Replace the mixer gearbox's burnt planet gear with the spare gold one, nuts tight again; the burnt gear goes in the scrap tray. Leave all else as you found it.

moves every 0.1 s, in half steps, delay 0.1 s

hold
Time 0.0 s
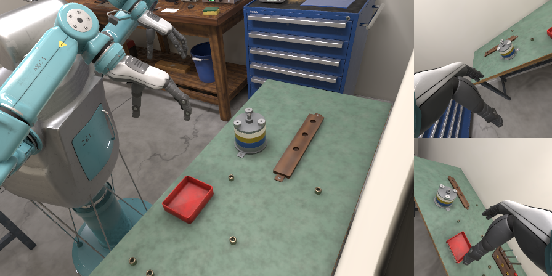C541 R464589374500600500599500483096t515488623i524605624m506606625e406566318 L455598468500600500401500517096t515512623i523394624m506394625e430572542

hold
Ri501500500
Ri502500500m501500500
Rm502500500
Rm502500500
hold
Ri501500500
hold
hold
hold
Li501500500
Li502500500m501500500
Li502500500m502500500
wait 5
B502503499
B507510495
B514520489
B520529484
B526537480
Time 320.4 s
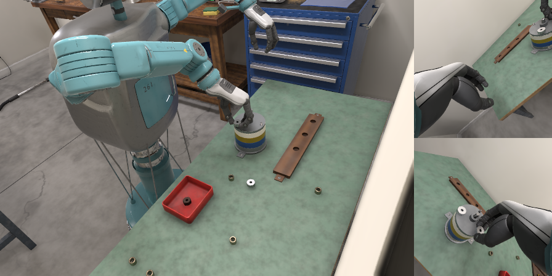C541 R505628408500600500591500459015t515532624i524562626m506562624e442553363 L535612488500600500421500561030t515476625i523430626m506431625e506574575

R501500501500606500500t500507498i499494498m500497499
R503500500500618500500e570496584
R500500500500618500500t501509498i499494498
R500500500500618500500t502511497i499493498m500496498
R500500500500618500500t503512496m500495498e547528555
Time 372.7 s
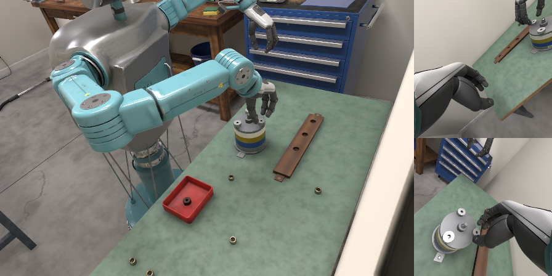C541 R522624406500600500567500574026t515527625i524568626m507568625e443577354 L535612488500600500421500561030t515476625i523430626m506431625e506574575

R500512500500386500500
R501518501499388499500t500504499i500495499m500498500
R501520501499426499500t500506499i500493499m500495500
R501514501t500505500
R499506499t500499500i499495500m500495500
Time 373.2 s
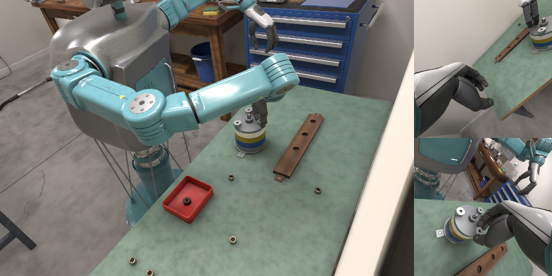C541 R522627406500600501492499600018t515530624i524563625m507564625e459588368 L535612488500600500421500561030t515476625i523430626m506431625e506574575

Ri499501500m500495500
Rt500504499i499499500m500499500
R501502499500500500500t501510498i499497499m500497498
Rt501514496i499494498m499495497
Rt500508498i500496498m499496498
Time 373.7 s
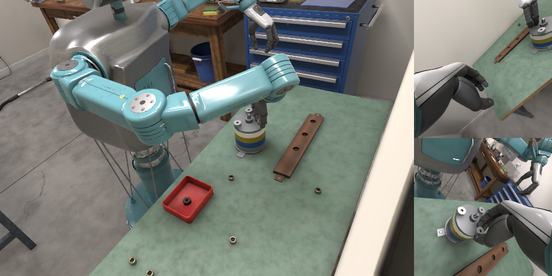C541 R522628406500600500491500600016t515531624i523562625m507562625e460588369 L535612488500600500421500561030t515476625i523430626m506431625e506574575

R500502500500526500500t500507498
R501500499497574500500e447498442
R499500499500604500500i499496499
R499500499501606499500e427474438
R500500500501600499500t501508498i499494499
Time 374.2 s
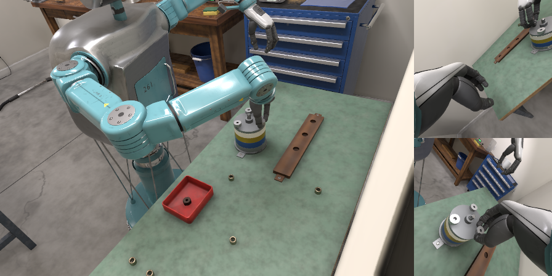C541 R522628406500600499543501590015t515532624i524562625m506562625e451588360 L535612488500600500421500561030t515476625i523430626m506431625e506574575

R500500500501596499500t501510497m500495498
R500500500501592499500
R500500500501588499500i498494498e494456500
R500500500501590501500t502510497
R500500500501594501500
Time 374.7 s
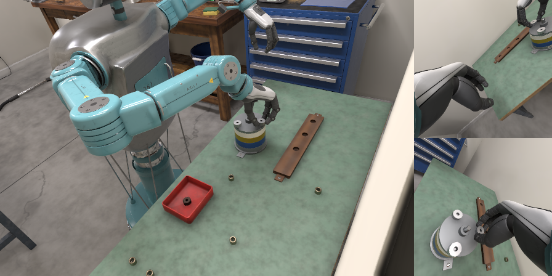C541 R522628407500600499596500528015t515532624i524562625m506562625e442578353 L535612488500600500420500561030t515476625i523430626m506431625e506574575

R500500500500604500500e543476536
R500500500500614500500 Le501494501
R503500500500622500500
R501500499499624499500e576490583
R500502500499624499500e570492589
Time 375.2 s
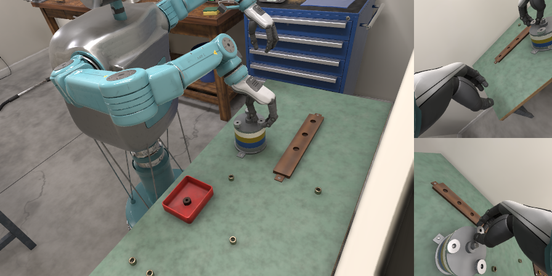C541 R522628407499600500576501435015t515532624i524562625m506562625e454572365 L535611488500600500421500561030t515476625i523430626m506431625e506574575

R500502500500624500500e562486595
R500502500499622501500e551474602
R499500499499622501500e543476602
R501500499499622499500
R500502497499622499500t500510497e533530580
